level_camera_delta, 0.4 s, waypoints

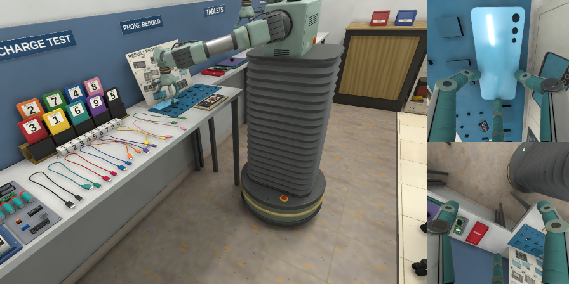R 193 227 1597, 0 100 0, -54 0 -84, 142, tips 0 -82 147, 71 41 147, -71 41 147. L -284 484 1240, 0 100 0, -99 0 15, 67, tips 0 41 147, 36 -21 147, -36 -21 147. Base. Camera 1310, -4 54 84, 100 8 0

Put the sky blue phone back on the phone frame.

R500500500t500500500i500500500m500500500 L501483500500500500485t500494499i492505499m508504499 B500500500
